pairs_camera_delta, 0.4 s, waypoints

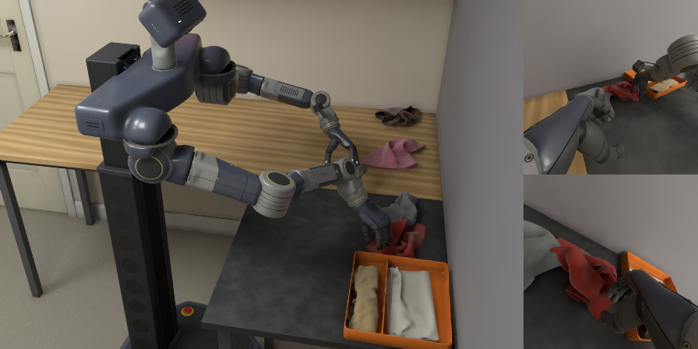R 330 189 1728, 2 85 53, 86 25 -44, 23, tips 15 28 124, 21 66 126, 4 66 125, -13 66 122, -28 68 109. L 244 -18 1898, -24 97 -9, -91 -19 37, 50, tips 15 -14 125, 21 -79 125, 4 -79 125, -12 -80 122, -28 -82 109. Base. Camera 1129, -1 -84 -54

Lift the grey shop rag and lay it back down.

R: position x=+1 y=+2 z=+1 rotation rx=+0.2 ry=+0.1 rz=+0.0 thumb thumb_x=+0 thumb_y=+0 thumb_z=+0 index index_x=+0 index_y=+0 index_z=+0 middle middle_x=+0 middle_y=+0 middle_z=+0 ring ring_x=+0 ring_y=+0 ring_z=+0 little little_x=+0 little_y=+0 little_z=+0 | L: position x=+0 y=+0 z=+0 grip=-1 thumb thumb_x=+0 thumb_y=+0 thumb_z=+0 index index_x=+0 index_y=+0 index_z=+0 ring ring_x=+0 ring_y=+0 ring_z=+0 little little_x=+0 little_y=+0 little_z=+0 | base forward=+0 left=+0 turn_left=+0.0
